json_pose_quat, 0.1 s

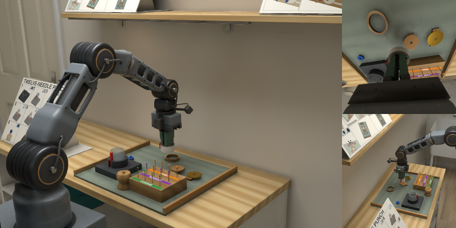R 582 -10 965, 1 -1 -100, -10 -99 0, 7. Camera -500 -845 1464, 77 58 -28, 59 -80 -3
{"arm": {"position": [0.582, -0.010, 0.965], "rotation": [0.003, 0.999, -0.050, 0.005], "gripper": 0.007}}

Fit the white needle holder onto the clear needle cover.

{"arm": {"position": [0.558, 0.021, 0.980], "rotation": [0.002, 0.995, 0.100, 0.005], "gripper": 0.000}}
